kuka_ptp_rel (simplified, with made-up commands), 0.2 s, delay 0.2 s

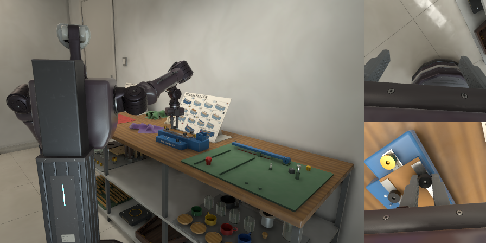R joints -54 134 36 78 -70 29 98, 543 -412 844, 0 0 -100, 29 -96 0, 20. L joints 23 -5 7 77 -37 -102 33, 554 185 648, 0 0 -100, 0 -100 0, 110. Torso joints 581. Base. Camera -956 -354 1237, 97 -7 -23, -7 -100 2

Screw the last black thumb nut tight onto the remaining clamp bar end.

R: PTP_REL {A1 -0.21, A2 -0.18, A3 0.49, A4 -0.11, A5 -0.39, A6 -0.19, A7 22.40}
R: GRIP(0.0)
L: PTP_REL {A1 -0.03, A2 0.05, A3 -0.06, A4 -0.05, A5 0.01, A6 0.10, A7 0.04}
